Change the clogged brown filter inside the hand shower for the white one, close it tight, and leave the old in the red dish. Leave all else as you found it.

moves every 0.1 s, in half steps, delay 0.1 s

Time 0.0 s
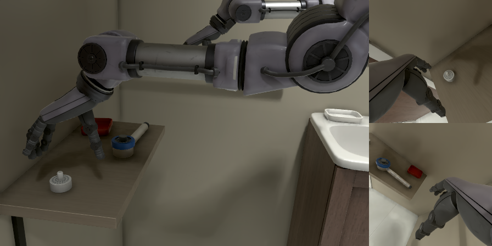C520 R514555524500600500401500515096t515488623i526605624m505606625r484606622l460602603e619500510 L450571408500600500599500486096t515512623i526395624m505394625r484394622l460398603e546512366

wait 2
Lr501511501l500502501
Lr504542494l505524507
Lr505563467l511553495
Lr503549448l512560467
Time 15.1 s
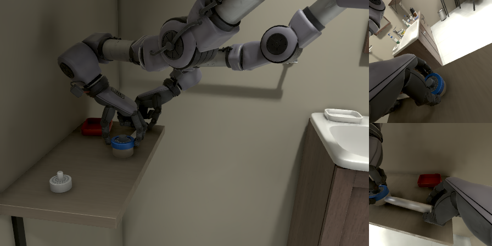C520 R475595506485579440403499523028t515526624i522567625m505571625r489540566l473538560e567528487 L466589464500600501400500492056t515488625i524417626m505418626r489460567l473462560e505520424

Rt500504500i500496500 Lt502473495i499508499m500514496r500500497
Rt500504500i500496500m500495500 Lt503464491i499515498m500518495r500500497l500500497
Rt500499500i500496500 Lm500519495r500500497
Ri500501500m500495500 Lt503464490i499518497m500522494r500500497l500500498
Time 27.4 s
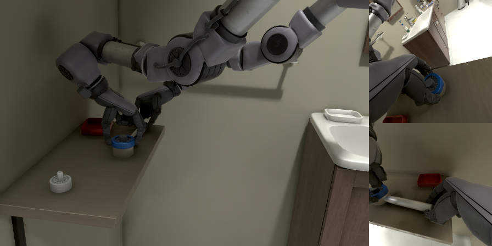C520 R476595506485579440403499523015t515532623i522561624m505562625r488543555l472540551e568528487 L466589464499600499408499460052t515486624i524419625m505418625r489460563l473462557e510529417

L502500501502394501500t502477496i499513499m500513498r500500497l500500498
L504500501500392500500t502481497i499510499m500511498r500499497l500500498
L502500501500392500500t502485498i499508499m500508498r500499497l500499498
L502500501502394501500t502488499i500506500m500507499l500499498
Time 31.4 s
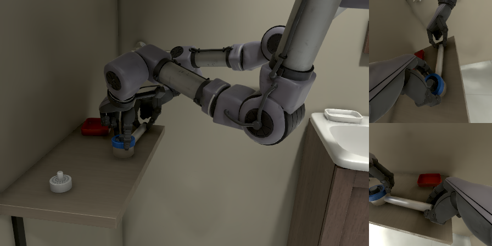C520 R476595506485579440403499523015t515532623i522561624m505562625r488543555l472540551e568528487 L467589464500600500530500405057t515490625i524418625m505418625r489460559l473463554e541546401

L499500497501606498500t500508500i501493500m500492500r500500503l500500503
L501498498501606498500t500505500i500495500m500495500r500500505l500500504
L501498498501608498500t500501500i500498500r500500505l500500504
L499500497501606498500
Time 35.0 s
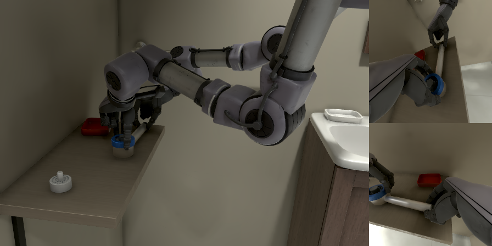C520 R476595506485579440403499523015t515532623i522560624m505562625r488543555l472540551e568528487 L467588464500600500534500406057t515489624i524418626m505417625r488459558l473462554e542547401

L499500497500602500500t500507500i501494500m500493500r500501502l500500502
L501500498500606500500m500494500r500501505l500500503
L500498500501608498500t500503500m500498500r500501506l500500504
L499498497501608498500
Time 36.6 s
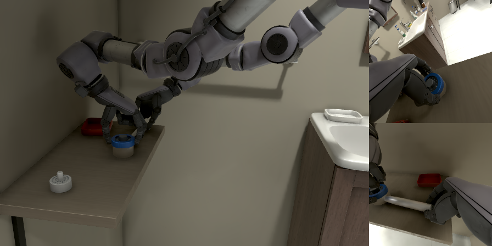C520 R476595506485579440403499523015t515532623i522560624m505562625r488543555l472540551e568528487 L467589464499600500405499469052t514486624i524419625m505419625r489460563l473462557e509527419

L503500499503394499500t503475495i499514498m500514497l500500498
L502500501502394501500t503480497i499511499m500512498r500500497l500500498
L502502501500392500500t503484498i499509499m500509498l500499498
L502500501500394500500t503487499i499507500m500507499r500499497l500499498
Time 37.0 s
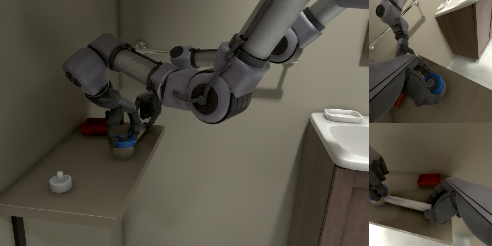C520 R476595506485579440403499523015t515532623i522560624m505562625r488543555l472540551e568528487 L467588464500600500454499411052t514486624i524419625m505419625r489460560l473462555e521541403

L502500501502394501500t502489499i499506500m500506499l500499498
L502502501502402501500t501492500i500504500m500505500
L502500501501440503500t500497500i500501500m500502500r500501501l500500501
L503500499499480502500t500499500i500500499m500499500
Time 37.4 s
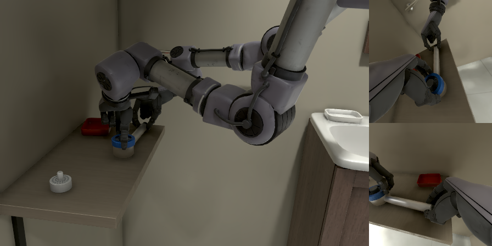C520 R476595506485579440403499523015t515532623i522560624m505562625r488543555l472540551e568528487 L467588464501600500527500404054t515488624i524419625m505419625r488459557l473461552e540546400

L501502498t500499500i500499500
L500502500500508500500t500500499i500499500m500499500
L500502500500544500500t500501500i500499500m500499500
L501502498500582500500t500502500i500497500m500497500
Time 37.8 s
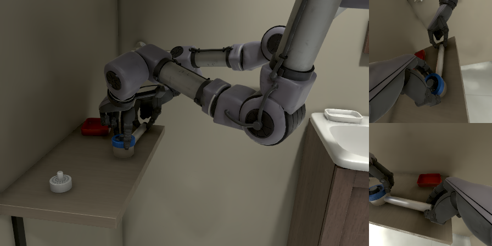C520 R476595506485579440403499523015t515532623i522560624m505562625r488543555l472540551e568528487 L467588464500600500534500406057t515489624i524417625m505418626r489460558l473461554e542547401

L499500497500604500500t500507500i501494500m500494500r500500503l500501502
L501500498500606500500t500506500r500500505l500501504
L499498497500608500500t500503500m500497500r500500505l500501504
L499498497501608498500r500500504l500500503
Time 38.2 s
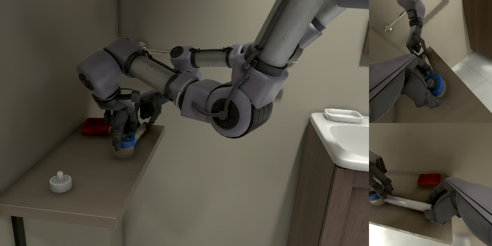C520 R476595506485579440403499523015t515532623i522560624m505562625r488543555l472540551e568528487 L467589464499600500469500405068t515495624i524412625m505412626r489460561l473462556e526543401

L498498499499608497500l500500502
L500500500498606499500r500500502
L502498501500606500500l500500501
L503498499501600498500
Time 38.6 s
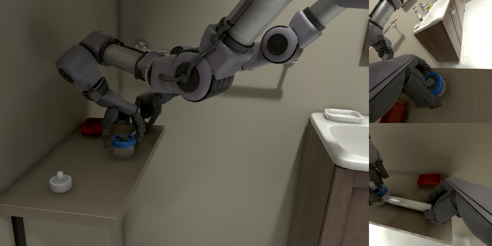C520 R476595506485579440403499523015t515531623i522560624m505562625r488543555l472540551e568528487 L466589464499600500411499454069t515495624i524411625m505412626r489460565l473462559e510530415

L503496499499564497500
hold
hold
hold
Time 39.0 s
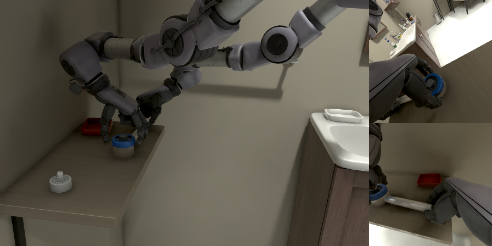C520 R476595506485579440403499523015t515532623i522560624m505562625r488543555l472540551e568528487 L467588464501600500400501500069t515495624i524411625m505412626r489460566l473462559e505519426

L500500500499498502500t500498500i500502500m500502500
Lt500495500i499506500m500505500
L501502498500498500500t500495500
Lt500495500i499505500m500505500
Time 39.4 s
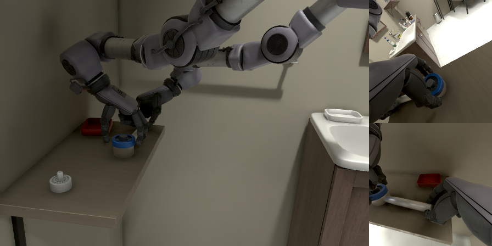C520 R476595506485579440403499523015t515532623i522560624m505562625r488543555l472540551e568528487 L467588464500600500400500499064t515493624i524414625m505414626r489460566l473462559e506519426

Lt500495500i500505500m500505500
L501500498500492500500t500496500m500501500
L500500500500456500500t500495500i500503500m500503499
L500502500500418500500t501481498i499509500m500509498r500499498l500500498
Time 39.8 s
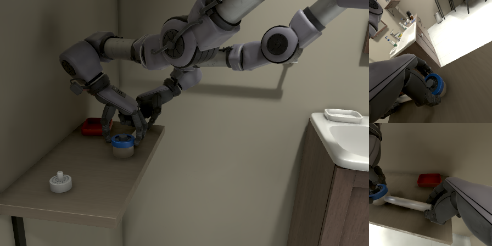C520 R476595506485579440403499523015t515532623i522560624m505562625r488543555l472540551e568528487 L467588464500600500400500497056t515489624i524419625m505418626r489460566l473462559e506520425

L503502499500400500500t503468493i499515498m500516496r500500497
L503500499500396500500t503466492i499517497m500517496r500500497l500500497
L503500499502392501500t503468493i499518497m500517496r500500497
L503500499502394501500t503473495i499515498m500515497r500500497l500500498
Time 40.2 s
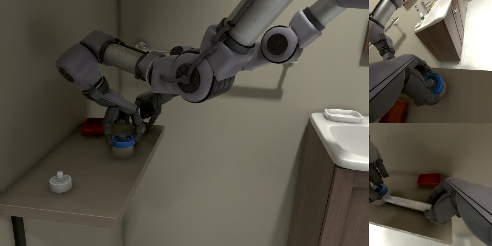C520 R476595506485579440403499523015t515532623i522560624m505562625r488543555l472540551e568528487 L467588464500600499423499436052t514486624i524419625m505419625r489460563l473462557e514534410

L504500500502394501500t503478497i499512499m500512498r500500497l500500498
L502502501500394500500t503484497i499509499m500509498r500500497l500500498
L502502501500396500500t502488499i499507500m500507499r500499497l500499498
L500500500502402501500t501492499i500505499m500505499
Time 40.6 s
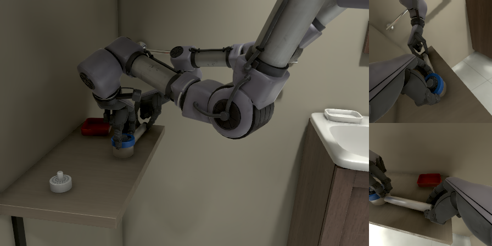C520 R476595506485579440403499523015t515532623i522560624m505562625r488543555l472540551e568528487 L467588464500600500491500400053t515487625i524419625m505419625r489460559l473462555e531545400

L502500501501440503500t500497500i500502500m500501500r500500501l500500501
L500500500499482502500t499499500i500499500m500499500r500501502
Lt500499500
L501502498498508499500t500499500i500499500m500499500
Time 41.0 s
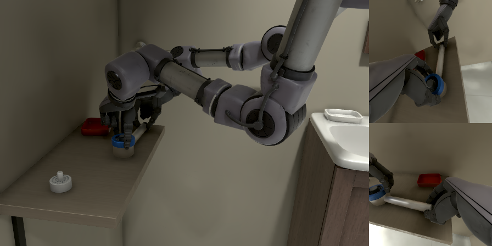C520 R476595506485579440403499523015t515532623i522560624m505562625r488543555l472540551e568528487 L467588464500600501536501407055t515489624i524419625m505418626r489460559l473462554e543547401

L503502499498544499500t500501500i500499500m500499500
L501502498498582499500t500503500i500497500m500497500
L499500497500600500500t500507500i501494500m500493500r500500502l500500501
L499500497500606500500i501494500m500494500r500500504l500500503
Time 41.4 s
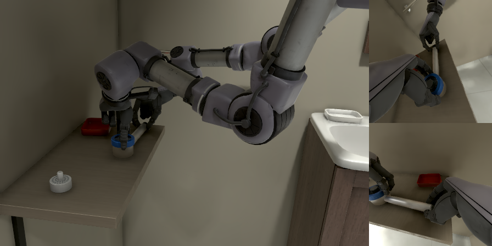C520 R476595506485579440403499523015t515532623i522560624m505562625r488543555l472540551e568528487 L467588464500600499507499400059t515490624i524417626m505416626r489460560l473462555e535546400

L501500498501606498500t500503500i500497500m500497500r500500505l500500504
L499498497501608498500t500497500i500502500m500503500r500500504
L499498497501606498500t500493500i499506500m500507500l500500502
L501498498499600497500t500495500i500504500m500505500
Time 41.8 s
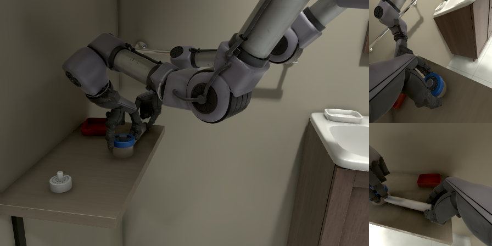C520 R476595506485579440403499523015t515532623i522560624m505562625r488543555l472540551e568528487 L467589464499600500435499424068t515495624i524412626m505412626r489460565l473462559e517538407

L502498501499562497500t500496500i500504500m500505500r500500501
Lt500496500i500504500m500505500
Li500505500
L501500498500492500500t501495500i500502500m500503499
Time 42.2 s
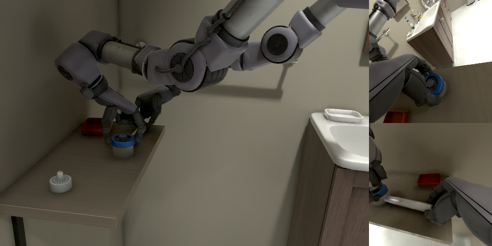C520 R476595506485579440403499523015t515532623i522560624m505562625r488543555l472540551e568528487 L467588464500600500408500461056t515489624i524418626m505418626r489460566l473462559e509529416

L501500498499462502500t502481497i499508499m500509497r500500497l500500498
L501502498499428502500t503468493i499515498m500515496
L503502497500408500500t503466492i499516497m500517495r500500497l500500497
L503500499501406498500t502472494i499514498m500515496r500500497
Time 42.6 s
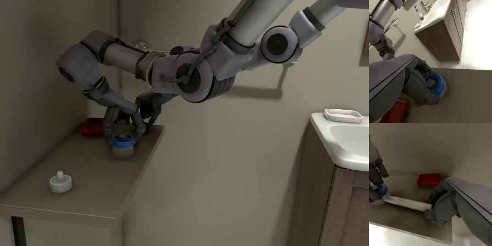C520 R476595506485579440403499523015t515532623i522560624m505562625r488543555l472540551e568528487 L467588464499600500422499438052t515486624i524419625m505419625r489460564l473462558e513534411

L503500499500406500500t502476496i499512499m500512498r500500497l500500498
L502500501502406501500t502481497i499509499m500510498r500500497l500500498
L502502501502408501500t502486499i500507500m500508499r500500497l500500498
L502500501502412501500t502485498m500509498l500499498
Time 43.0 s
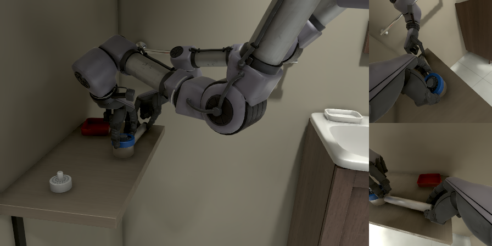C520 R476595506485579440403499523015t515532623i522560624m505562625r488543555l472540551e568528487 L467588464500600499479499402052t514486624i524419625m505419625r489460560l473462555e527544401

L502494501502444501500t502481497i499510499m500510498r500499498l500499498
L503486499499478502500t502476495i499512498m500513497r500499498l500499498
L500478500t502473494i499514498m500514497l500499498
L502474501t502472494r500499499
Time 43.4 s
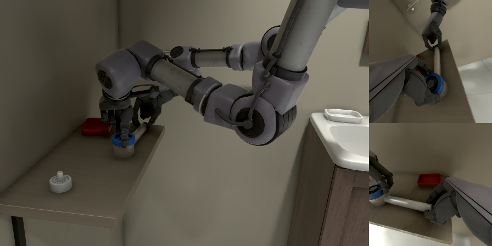C520 R476595506485579440403499523015t515531623i522560624m505562625r488543555l472540551e568528487 L467587464500600500521500402052t515487624i524419625m505419625r488459557l473461553e539546400

L501474498500502500500t502473495l500499499
L501476498t502474495i499513498r500498499
L501486498t502475495i499512498m500513497
L502494501t502477496i499511499m500512498
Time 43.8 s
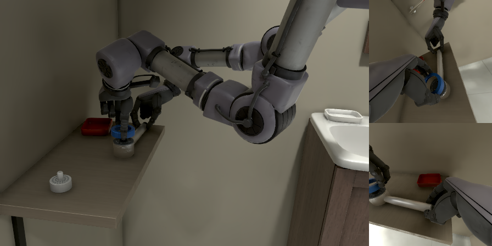C520 R476595506485579440403499523015t515532623i522560624m505562625r488543555l472540551e568528487 L467581464499600500520500402052t515487624i524419625m505419625r488458556l472460551e538546401

Lt501478496i499510499m500511497
Lt501479497m500511498
L500502496t501480497
L489502483
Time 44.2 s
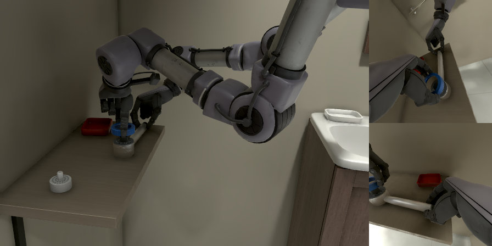C520 R476595506485579440403499523015t515532623i522560624m505562625r488543555l472540551e568528487 L467580464500600500520500402053t514487624i524419625m505419625r488457556l472460551e538546402

L479502464
L464504439499500502500t502478496
L456510425
L459528435499500502500t502477496i499511499m500512497
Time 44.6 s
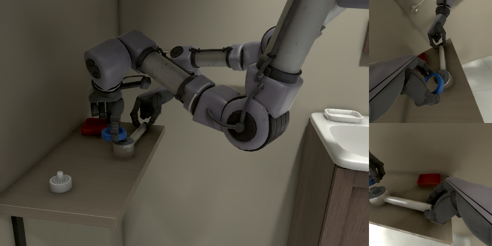C520 R476595506485579440403499523015t515532623i522560624m505562625r488543555l472540551e568528487 L461581455499600500520500402052t514487624i524419625m505419625r488457556l472460551e534547394

L471546452499500502500
L488558476t502476496i499512499m500513497
L497560490
L501546498
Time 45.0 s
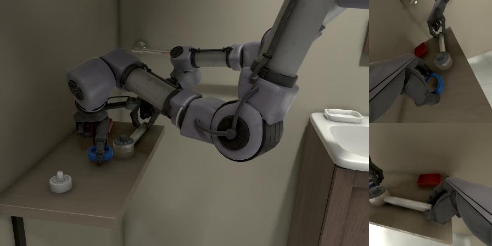C520 R476595506485579440403499523015t515532623i522560624m505562625r488543555l472540551e568528487 L456591447498600499520500402052t514487624i524419625m505419625r488457556l472460551e529547384

L503528499t502481497i499509499m500510498
L502514501t500494500i500503500m500503500
Lt500501500i500499500m500499500
L501506498
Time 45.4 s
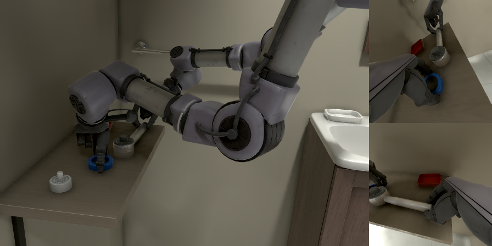C520 R476595506485579440403499523015t515532623i522560624m505562625r488543555l472540551e568528487 L456596447498600500520500402054t514488624i524419625m505419625r488457556l472460551e529547384

L501508498i500498500m500499500
L503508497t501500500i500498500m500499500
L503508497t500502500i500496500m500496500
Lt500507500i501491500m500492500r500501503l500501502
Lt500509500i501489500m500490500r500502506l501502505
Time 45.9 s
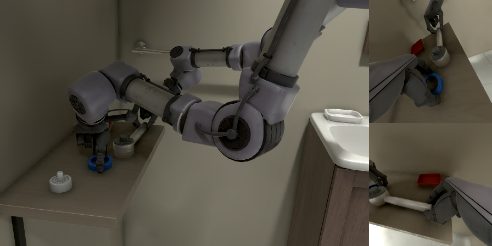C520 R476595506485579440403499523015t515531623i522560624m505562625r488543555l472540551e568528487 L455596447498600500520500402058t515489624i524417625m505416625r488457556l472460551e529547384

Lt500510500i501490500m500491500r500503507l501502506
Lt500507500i501493500r500502506l500501505
L503504497m500495500r500501504l500500503
L505488498t500501500i500501500m500499501r500500503l500500502
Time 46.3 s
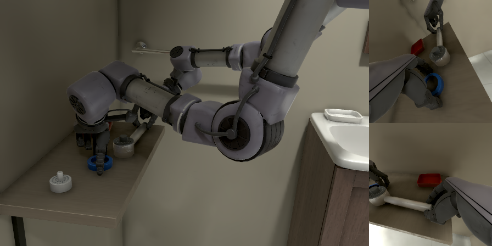C520 R476595506485579440403499523015t515531623i522560624m505562625r488543555l472540551e568528487 L455596447498600500520500402076t515498624i525405625m505409625r489460564l473462558e529547384

L504468500i500501500m500500501
L502446501t501487501i500506501m500508500r500500499l500500499
L501436503t501477500i499511501m500512499r500500497l500500497
L512444518498506499500t500499500i500503500m500501500r500500501l500500501
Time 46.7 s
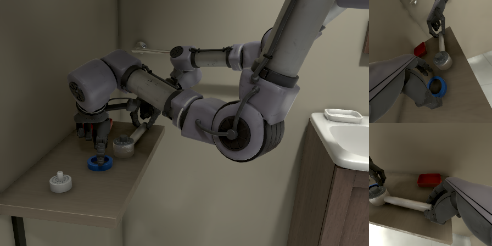C520 R476595506485579440403499523015t515532623i522560624m505562625r488543555l472540551e568528487 L456588447498600499520500402067t515492625i525409626m505412625r489460565l473462558e529547383

L528460539499512497500t500504499i500502499m500499500r500500502
L541476561499518497500t500504499i500503499m500502500
L544486569501520498500t500495500i499508500m500508500
L540494558501518498500t500491500i499510500m500510500
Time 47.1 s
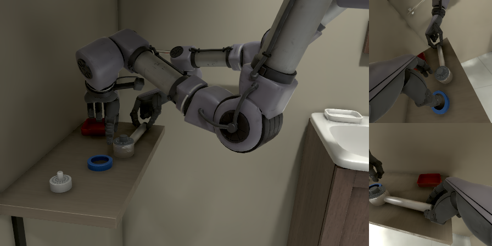C520 R476595506485579440403499523015t515532623i522560624m505562625r488543555l472540551e568528487 L462580456498600499510499401059t515489624i524415625m505416625r489460566l473462560e530546391

L527498536499512497500t500490500i499510500m500510500
L514500518499506497500t500497500i500505500m500505500
Lt500497500i500504500m500504500
Lt500494499i500504499m500504499r500500499l500500499
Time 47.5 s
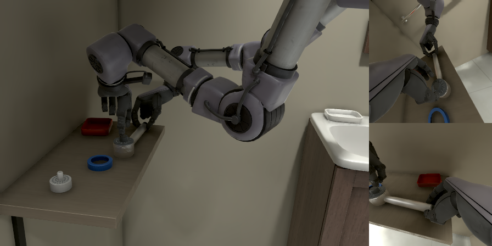C520 R476595506485579440403499523015t515532623i522560624m505562625r488543555l472540551e568528487 L467580464500600499503499400040t515481625i523425625m505426625r489460566l473462560e533545401

Lt501481495i499510498m500509497r500500497l500500497
Lt499500500i500501500m500500501r500499500l500501500
Li500497501m500497501r500500501l500500501
Lt499509502
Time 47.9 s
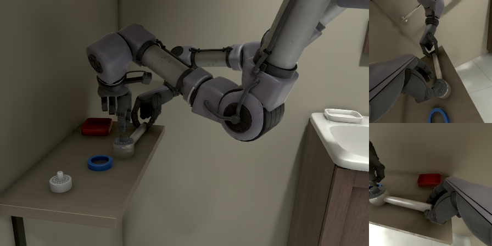C520 R476595506485579440403499523015t515532623i522560624m505562625r488543555l472540551e568528487 L467580464500600499503499400027t515472623i522431625m505430625r489460565l473463559e533545401

hold
hold
L503516499
Rt505530487 L503530499
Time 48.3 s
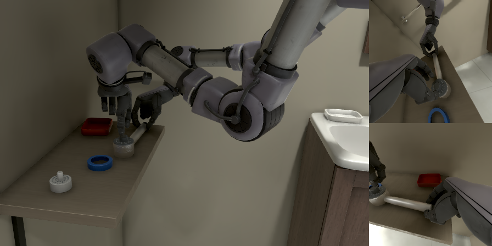C520 R476595506485579440403499523015t515532623i522560624m505562625r488543555l472540551e568528487 L467580464500600499503499400035t515478624i523428625m505428625r489460566l473462560e533545401

L503532499
L500526500t500498500i500502500m500501500
L503516499t500495500i500505500m500505500
Lt500492500i499508500m500508500
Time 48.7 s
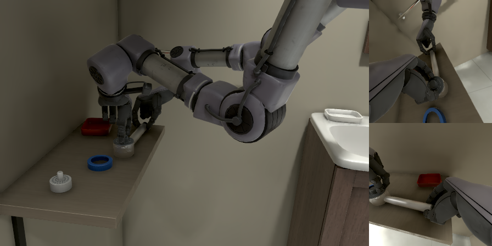C520 R476595506485579440403499523015t515531623i522560624m505562625r488543555l472540551e568528487 L467586464500600499503499400034t515477624i523429625m505428625r489460566l473462560e534545400

Lt500490500i499510500m500510500
Lt500490500i499511500m500510500
Lt500497500i499505500m500505500
Lt501500500m500500499
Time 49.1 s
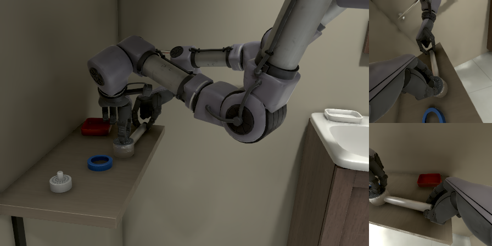C520 R476595506485579440403499523015t515531624i522560624m505562625r488543555l472540551e568528487 L467586464500600499503499400015t514469625i522439626m505439626r489460566l473462560e534545400

L501502498t502486495i499507497m500505497r500500499l500500499
Lt503473490i499513495m500511495r500500497l500500497
Lt504466484i499518493m500515493
Lr500500497l500500498
Li498519492m500516493r500500497l500500498
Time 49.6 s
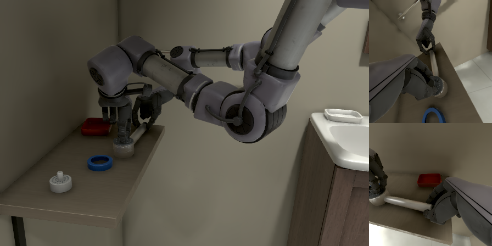C520 R476595506485579440403499523015t515531624i522560624m505562625r488543555l472540551e568528487 L467586464500600499503499400012t514466624i522439626m505440625r489460564l473462557e534545400

Ll500500498
Lr500500497l500500498
L501498498
L501488498t505469486m500516492r500499497l500499498
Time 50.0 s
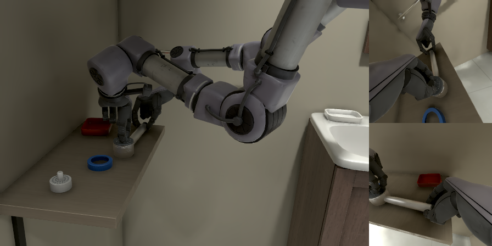C520 R476595506485579440403499523015t515531624i522560624m505562625r488543555l472540551e568528487 L467586464500600499503499400011t514466623i522439626m505439625r489460560l473462555e534545400

L500476500
L500466500
L503466499t505471487r500499498l500499498
L503478499
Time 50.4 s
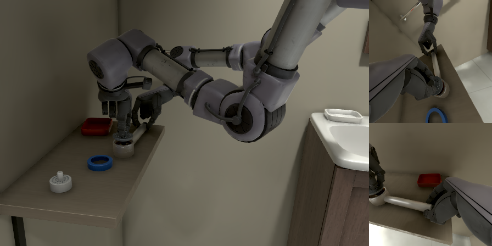C520 R476595506485579440403499523015t515531624i522560624m505562625r488543555l472540551e568528487 L467581464500600499503499400011t514466624i522439626m505439625r488459557l473461553e534545401

hold
Li499518493m500515493r500499500l500499499
hold
Rt503530487 L499500502
L489502513
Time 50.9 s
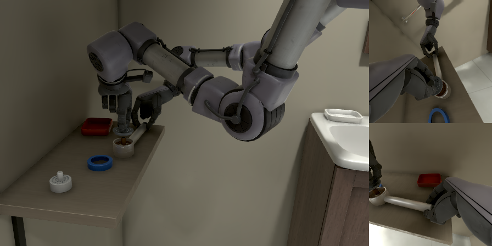C520 R476595506485579440403499523015t515531624i522560624m505562625r488543555l472540551e568528487 L467579464500600499503499400011t514466624i522439626m505439625r488457556l472460551e533545401

L477504527503500499500
L461506545t506472488
L452512557504500500500
L458526553
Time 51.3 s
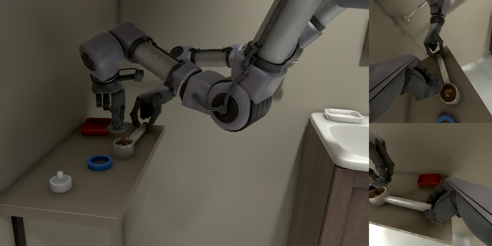C520 R476595506485579440403499523015t515532623i522560624m505562625r488543555l472540551e568528487 L461580471501600500503500400011t515466624i522439626m505440625r488457556l472460551e528542405

L472544534
L487554517502500501500t504472488m500514493
L496554505
L503542499t503472488
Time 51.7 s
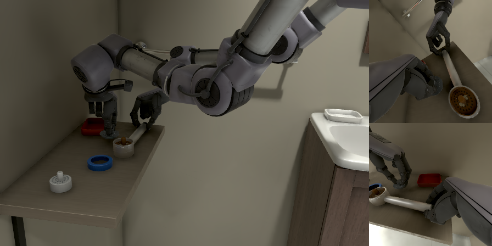C520 R476595506485579440403499523015t515531623i522560624m505562625r488543555l472540551e568528487 L455589478501600502503502400011t516466624i522439626m505440625r488457556l472460551e521538411

L503528497t502478492i499513495m500510495
Lt501492498i500505499m500504499
L501504498t501500500i500499500m500499500
Lt501500500
